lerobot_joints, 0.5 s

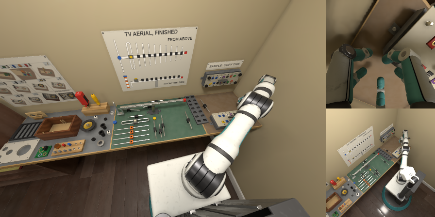R joints 58 64 42 0 73 -129, 449 -626 69, 0 0 -100, 33 94 0, 64, tips 0 -39 147, 20 -10 141, 24 32 146, -24 33 147, -38 -12 147. Torso joints 665. Base. Camera 17 165 758, 63 -14 -77, -23 -97 0
{"j1.pos": 58.2, "j2.pos": 64.4, "j3.pos": 42.1, "j4.pos": 0.2, "j5.pos": 73.3, "j6.pos": -129.0, "grip.pos": 40, "thumb_x.pos": 0.0, "thumb_y.pos": -39.5, "thumb_z.pos": 146.5, "index_x.pos": 20.3, "index_y.pos": -10.1, "index_z.pos": 140.7, "middle_x.pos": 23.5, "middle_y.pos": 32.4, "middle_z.pos": 146.3, "ring_x.pos": -23.7, "ring_y.pos": 32.6, "ring_z.pos": 146.7, "little_x.pos": -38.2, "little_y.pos": -12.3, "little_z.pos": 146.5, "t1.pos": 665.5, "forward.pos": 0.0, "left.pos": 0.0, "turn_left.pos": 0.0}

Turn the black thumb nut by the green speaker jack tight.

{"j1.pos": 58.8, "j2.pos": 59.6, "j3.pos": 51.0, "j4.pos": 0.2, "j5.pos": 69.3, "j6.pos": -129.7, "grip.pos": 41, "thumb_x.pos": 0.0, "thumb_y.pos": -40.2, "thumb_z.pos": 146.5, "index_x.pos": 45.8, "index_y.pos": -17.2, "index_z.pos": 148.8, "middle_x.pos": 23.6, "middle_y.pos": 32.6, "middle_z.pos": 146.6, "ring_x.pos": -23.7, "ring_y.pos": 32.7, "ring_z.pos": 146.6, "little_x.pos": -38.3, "little_y.pos": -12.4, "little_z.pos": 146.5, "t1.pos": 665.3, "forward.pos": -0.1, "left.pos": 0.0, "turn_left.pos": 0.0}
